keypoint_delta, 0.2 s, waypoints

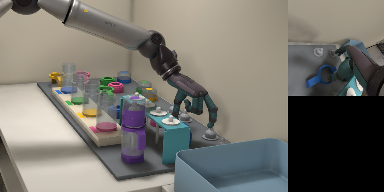R 153 437 1229, 6 99 -12, 93 -10 -35, 82, tips 15 -2 124, 24 95 126, 6 95 125, -10 40 66, -21 39 59. Base. Camera 1315, 1 29 96, 100 -4 0

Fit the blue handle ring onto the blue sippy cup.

R499501498494500502503500500t500500501i500500500m500499500r500500500l500500500 B500500500
